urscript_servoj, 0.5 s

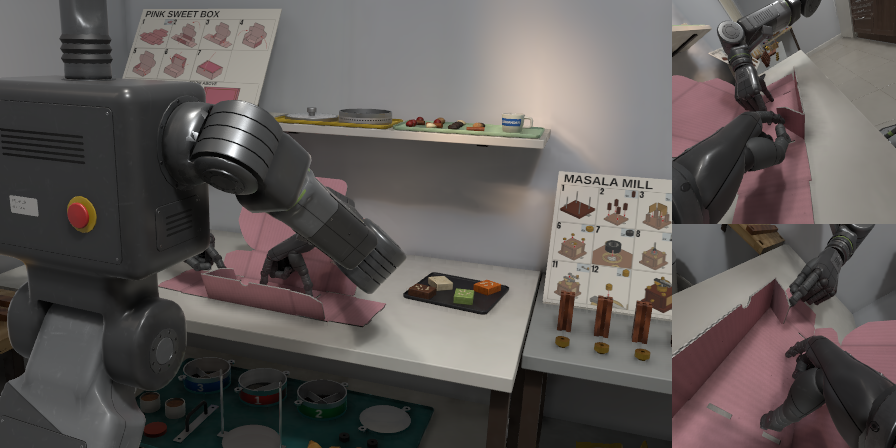R joints 48 19 -53 72 76 -70 -58, 490 -33 14, 4 1 -100, -2 100 1, 68, tips 16 -11 122, 16 100 125, 6 44 74, -10 40 66, -21 39 59. L joints 57 50 -78 89 117 -48 -60, 427 144 33, -10 -23 -97, -22 95 -20, 0, tips 32 -78 94, 29 -111 121, 5 -40 64, -10 -37 59, -22 -38 54. Torso joints 372. Base. Camera -726 -688 536, 88 39 -26, 41 -91 2
servoj([0.8394, 0.3358, -0.9207, 1.2641, 1.3350, -1.2255, -1.0165]) # right
rq_move(75) # right
set_thumb([0.016, -0.011, 0.122]) # right
set_index([0.016, 0.100, 0.125]) # right
set_middle([0.006, 0.044, 0.074]) # right
set_ring([-0.010, 0.040, 0.066]) # right
set_little([-0.021, 0.039, 0.059]) # right
servoj([0.9883, 0.8696, -1.3650, 1.5473, 2.0376, -0.8412, -1.0435]) # left
rq_move(255) # left
set_thumb([0.032, -0.078, 0.094]) # left
set_index([0.029, -0.111, 0.121]) # left
set_middle([0.005, -0.040, 0.064]) # left
set_ring([-0.010, -0.037, 0.059]) # left
set_little([-0.022, -0.038, 0.054]) # left
set_torso([0.372])
set_base([0.000, 0.000, 0.0000])

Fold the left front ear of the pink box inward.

servoj([0.8331, 0.3278, -0.9362, 1.2454, 1.3202, -1.2220, -1.0252]) # right
rq_move(114) # right
set_thumb([0.016, -0.008, 0.123]) # right
set_index([0.018, 0.091, 0.127]) # right
set_ring([-0.010, 0.040, 0.065]) # right
servoj([1.1079, 0.7689, -1.4714, 1.5307, 1.9197, -0.9558, -0.9704]) # left
rq_move(254) # left
set_index([0.029, -0.112, 0.121]) # left
set_ring([-0.010, -0.037, 0.060]) # left
set_torso([0.373])
set_base([0.000, 0.000, 0.0002])
